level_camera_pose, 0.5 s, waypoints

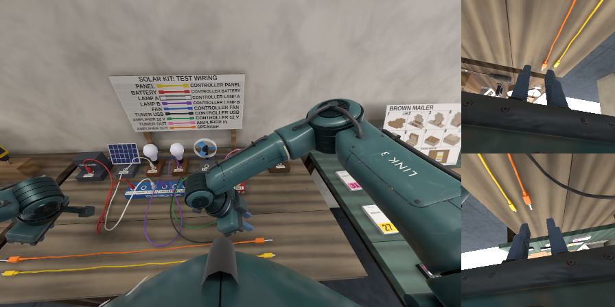R 52 456 207, 58 81 4, -7 0 100, 28. L -526 452 177, -58 81 -4, 6 0 -100, 24. Base. Camera 567, 0 67 75, 100 0 0
R513614302558581504493500600028 L368613294442581496506500400024 B500500500

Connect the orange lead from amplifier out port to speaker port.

R509627295576565505493501600028 L350628285424565495506500400024
